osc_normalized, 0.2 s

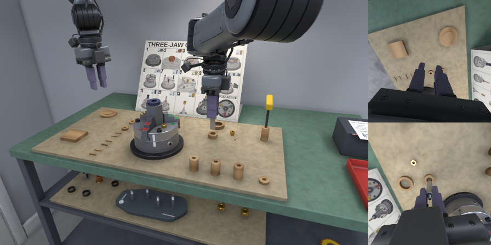R 351 -58 97, 0 0 -100, -100 -2 0, 14. L 331 330 160, 0 0 -100, 92 -40 0, 24. Base. Camera -302 -206 382, 85 31 -43, 34 -94 -2

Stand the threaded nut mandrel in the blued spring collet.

[-0.075, 0.088, 0.182, 0.000, 0.000, 0.000, 1.00, 0.000, 0.000, 0.000, 0.000, 0.000, 0.000, 0.49, 0.000, 0.000, 0.000]
